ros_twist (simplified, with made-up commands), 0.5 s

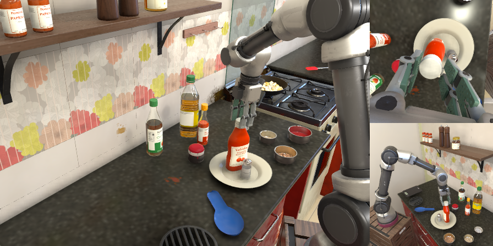R 542 -523 217, 6 -8 -100, -64 77 -10, 42. Camera 522 514 747, 19 -86 -48, -97 -23 3

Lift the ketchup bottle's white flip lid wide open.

twist: {linear: {x: 0.007, y: -0.010, z: 0.012}, angular: {x: 0.46, y: 0.40, z: 0.00}}
gripper: {position: 0.032}
